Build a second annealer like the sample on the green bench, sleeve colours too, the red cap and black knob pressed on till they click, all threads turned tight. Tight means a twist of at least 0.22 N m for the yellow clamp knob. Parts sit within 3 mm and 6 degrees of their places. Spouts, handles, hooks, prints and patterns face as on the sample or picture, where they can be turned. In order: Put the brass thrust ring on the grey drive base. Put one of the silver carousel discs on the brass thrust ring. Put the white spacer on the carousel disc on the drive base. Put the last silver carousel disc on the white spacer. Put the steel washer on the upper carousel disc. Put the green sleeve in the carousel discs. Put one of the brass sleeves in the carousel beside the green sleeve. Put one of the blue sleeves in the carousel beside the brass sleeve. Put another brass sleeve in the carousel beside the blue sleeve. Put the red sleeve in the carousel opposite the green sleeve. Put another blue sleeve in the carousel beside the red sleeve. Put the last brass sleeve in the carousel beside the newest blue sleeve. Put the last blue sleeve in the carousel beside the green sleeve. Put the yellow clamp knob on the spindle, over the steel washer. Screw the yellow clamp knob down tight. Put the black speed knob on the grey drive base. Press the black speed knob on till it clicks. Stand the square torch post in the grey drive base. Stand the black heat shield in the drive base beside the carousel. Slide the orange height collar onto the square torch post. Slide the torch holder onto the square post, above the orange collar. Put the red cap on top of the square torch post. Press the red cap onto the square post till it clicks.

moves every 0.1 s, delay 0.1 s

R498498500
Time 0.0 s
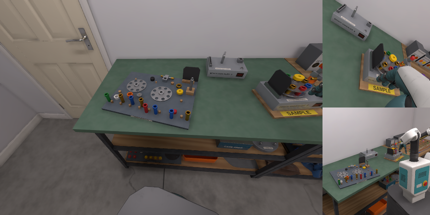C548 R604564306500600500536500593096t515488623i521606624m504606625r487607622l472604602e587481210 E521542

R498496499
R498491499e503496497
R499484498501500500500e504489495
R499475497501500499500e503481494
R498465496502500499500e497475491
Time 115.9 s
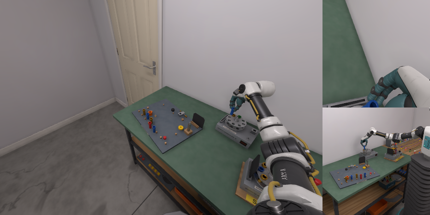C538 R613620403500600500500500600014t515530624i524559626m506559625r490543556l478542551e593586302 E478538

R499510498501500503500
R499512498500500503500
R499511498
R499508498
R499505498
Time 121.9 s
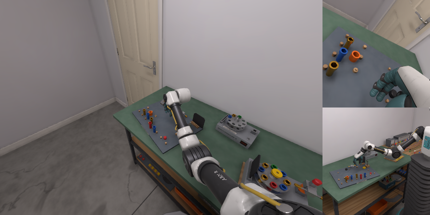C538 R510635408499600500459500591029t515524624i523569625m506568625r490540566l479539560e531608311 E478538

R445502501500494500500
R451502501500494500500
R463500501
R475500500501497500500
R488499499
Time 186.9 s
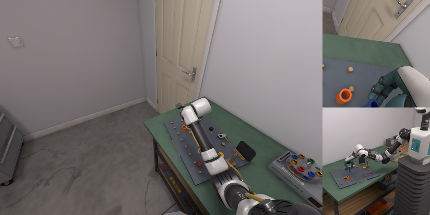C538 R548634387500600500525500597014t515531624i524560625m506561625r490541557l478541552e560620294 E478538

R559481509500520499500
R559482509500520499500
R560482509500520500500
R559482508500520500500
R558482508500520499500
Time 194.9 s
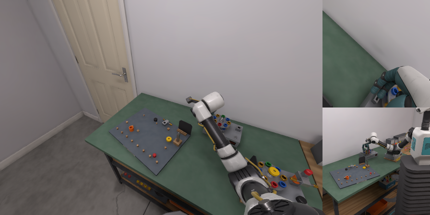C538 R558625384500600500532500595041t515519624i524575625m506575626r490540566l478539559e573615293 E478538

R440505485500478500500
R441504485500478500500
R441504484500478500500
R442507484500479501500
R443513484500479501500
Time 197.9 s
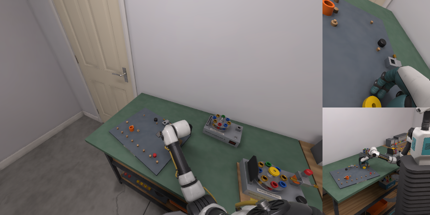C538 R512656373500600500473500596041t515519624i524575625m506575626r490540566l478539559e535632276 E478538

Rt500505500i500495500m500494500
hold
Ri500494500m500494499
Rt500504500i500494500m500494499
Rt500504500i500494500m500494500
Rt500499500i500499500m500498500
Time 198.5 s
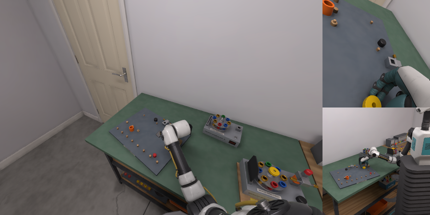C538 R512655373500600500473500596030t515524624i524569626m506568625r490540566l478539559e535632276 E478538

Rt500508498i499497499m500498499r500500499
Rt501517496i498493498m500495497r500500497l501500497
Rt502523493i498490497m500491496
R499498499t502521494r500500497
R499496499t502521494i499488497m500490496r500500497l501501497
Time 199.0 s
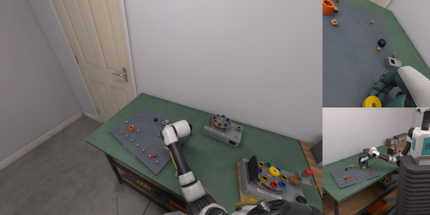C538 R512655373500600500473500596027t515525624i524567626m506567625r490540564l479539558e535632276 E478538

R499491499
R500483499r500500497
R501469499500499500500r500501497l500500498
R504456500
R512448503500497500500r500501497l500500498
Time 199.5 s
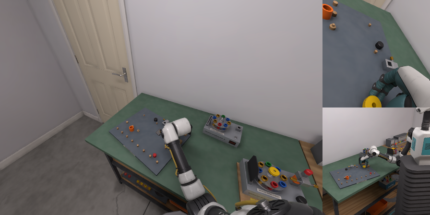C538 R513650373500600500473500596026t515526624i524567626m506567625r490541559l479540554e535631278 E478538

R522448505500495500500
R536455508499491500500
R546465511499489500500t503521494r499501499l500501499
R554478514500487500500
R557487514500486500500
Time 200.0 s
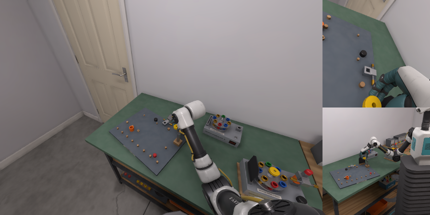C538 R525629376500600500463500593026t515526624i524567626m506566625r490542557l479540552e554624290 E478538

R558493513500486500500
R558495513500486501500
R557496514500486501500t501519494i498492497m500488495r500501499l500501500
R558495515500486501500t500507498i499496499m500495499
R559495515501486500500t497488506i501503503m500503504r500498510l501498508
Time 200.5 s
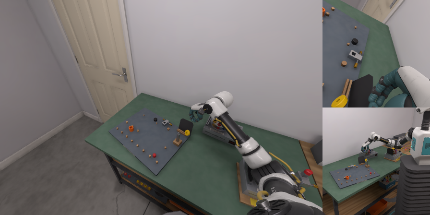C538 R552626383500600500443500582000t518545619i523556623m506557621r490542556l478541551e591601292 E478538

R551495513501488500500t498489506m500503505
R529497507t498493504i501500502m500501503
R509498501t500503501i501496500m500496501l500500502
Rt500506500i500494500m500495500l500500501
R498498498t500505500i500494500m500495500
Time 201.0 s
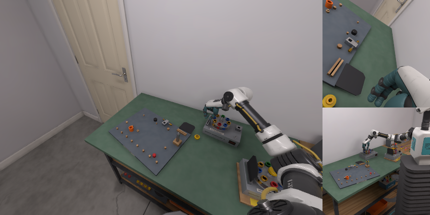C538 R571625388500600500431500573006t515537624i524557626m506557625r490540566l479539559e598589293 E478538

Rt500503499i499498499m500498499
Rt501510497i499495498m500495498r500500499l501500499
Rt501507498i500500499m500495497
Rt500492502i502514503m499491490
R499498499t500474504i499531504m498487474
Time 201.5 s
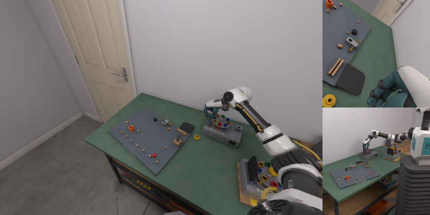C538 R571625388500600500431500573000t515543624i524552625m506552625r490540565l479539559e599589293 E478538

Rt498460502i493544500m499491461
Rt499457498i493535497m500499465r500500501l500500501
Rt500468496i495523495m501504478
Rt501482496i496510497m501503491
Rm501501496
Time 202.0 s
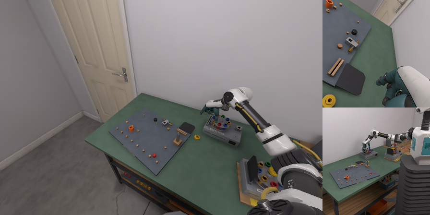C538 R571625388500600500431500573056t514500626i518599626m505541581r490540566l479539559e599589293 E478538

Rm501501498
Rt500501500i499500500
R499499498501501499500t500516501i500488501
R498500498501503499500t500517501i500489501
R496503498502507497500t500514501i500486501
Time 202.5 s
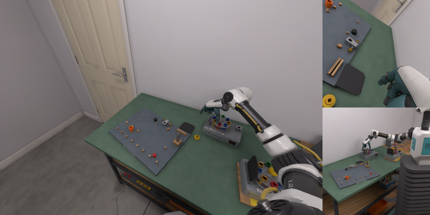C538 R571625388501600501432500573058t515497624i515597625m506544574r490540566l479539560e599589293 E478538

R494505498504511495500t500513500i500487500
R492508496505515493500t500507500i500487500
R490509496506517493500t500506500i500490500
R489510496505518492500t500504500i500495500
R490510497505518491500
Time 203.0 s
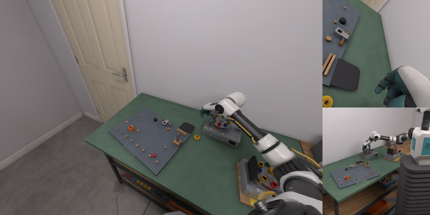C538 R568629387510599506449500586034t515512624i515579625m506544574r490540566l479539560e599593289 E478538

R490510498504519490500t500501500i500498500
R490510498504519490500t501507499i501491499m500500498r500500498l500500499
R490510498503519490500t500503500i500496500m499500500r500500499
R490510498503519490500t500499500i500503500m500500501r500500501l501500500
R491510498502519489500t499497500m500500501r500500501l501500501
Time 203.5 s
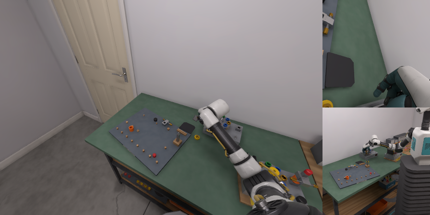C538 R565634386526596506477500597025t516518624i516573625m506544573r490540565l478539559e583612288 E478538

R490510498501519489500
R491510498500518489500
R491510498500518489500
R491511498500518489500
R491511499499519489500
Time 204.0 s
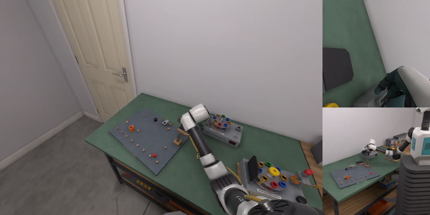C538 R562639385543590497508500600031t515515624i515578625m506544574r490540566l479539560e557623290 E478538

R491510499498519490500
R491510499497519490500
R491510499497518490500
R491511499497518490500
R492510499496518490500
